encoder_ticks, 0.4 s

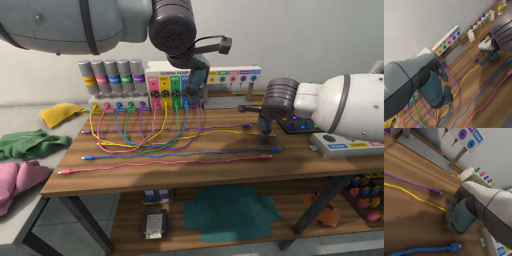R joints 125 59 -98 113 48 -82 79, 761 -329 801, -5 -14 -99, 92 -39 0, 0, tips 24 47 134, 27 67 135, 9 54 92. L joints 152 30 -106 112 75 -62 69, 720 -59 988, 0 -1 -100, -94 34 0, 5, tips 24 -40 133, 27 -76 135, 8 -54 93. Torso joints 287. Base. Head -5 38. Camera 261 -7 1248, 78 -6 -62, -8 -100 0
3472,2724,932,3335,2592,1110,2948,0,24,47,134,27,67,135,9,54,92,3776,2388,845,3325,2904,1337,2836,5,24,-40,133,27,-76,135,8,-54,93,287,0,0,2048,1996,2482

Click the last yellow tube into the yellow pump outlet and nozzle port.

3471,2724,930,3335,2592,1110,2947,0,29,73,118,33,45,120,9,54,86,3776,2388,845,3324,2904,1337,2835,5,24,-40,133,27,-77,135,8,-54,92,287,0,0,2048,1996,2482
